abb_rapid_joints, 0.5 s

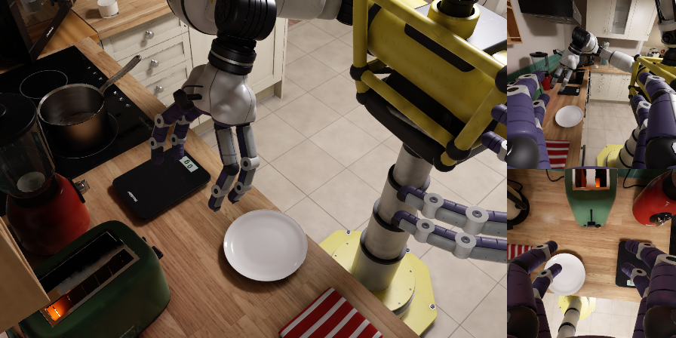R joints 103 25 -76 108 82 -94 157, 689 -44 232, 44 12 -89, 27 -96 0, 149, tips 30 -88 235, 29 88 235, -29 87 235, -29 -87 235. L joints 34 39 28 132 -54 84 -93, 404 315 430, 16 -98 -7, -98 -17 6, 202, tips 29 117 235, 29 -117 234, -29 -117 234, -29 117 234. Torso joints 588. Camera 915 554 949, -35 -57 -75, -85 52 0
T_ROB_R: MoveAbsJ [102.7,24.8,-76.4,108.5,81.9,-94.3,157.4], vmax, fine, tool0;
T_ROB_R: g_MoveTo 149.4;
T_ROB_R: Set_thumb [29.6,-87.5,235.1];
T_ROB_R: Set_index [29.5,87.5,234.6];
T_ROB_R: Set_middle [-29.5,87.0,234.8];
T_ROB_R: Set_ring [-29.5,-87.2,234.7];
T_ROB_L: MoveAbsJ [33.5,39.0,28.4,132.1,-53.7,84.3,-92.7], vmax, fine, tool0;
T_ROB_L: g_MoveTo 201.7;
T_ROB_L: Set_thumb [29.5,116.9,234.5];
T_ROB_L: Set_index [29.5,-116.9,234.5];
T_ROB_L: Set_middle [-29.5,-116.9,234.5];
T_ROB_L: Set_ring [-29.5,116.9,234.5];
Set_torso [587.8];

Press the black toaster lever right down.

Stop;
